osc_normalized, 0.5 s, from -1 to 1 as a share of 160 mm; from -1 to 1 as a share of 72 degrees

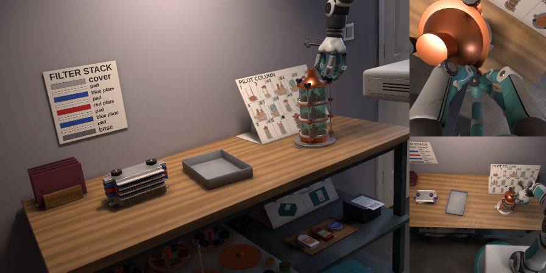R 518 -46 256, 8 13 -99, -43 -89 -15, 19, tips 0 -17 145, 10 6 140, 1 15 142, -13 15 145, -8 -17 142. Base. Camera -538 1117 515, 84 -46 -28, -51 -85 -12

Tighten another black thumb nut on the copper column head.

[-0.001, -0.003, 0.018, 0.049, -0.026, 0.004, 0.73, 0.000, -0.163, 0.113, 0.162, 0.022, 0.114, 0.103, 0.154, 0.144, -0.138, 0.205, 0.186, -0.164, -0.170, 0.163, -0.002, -0.001, 0.000]
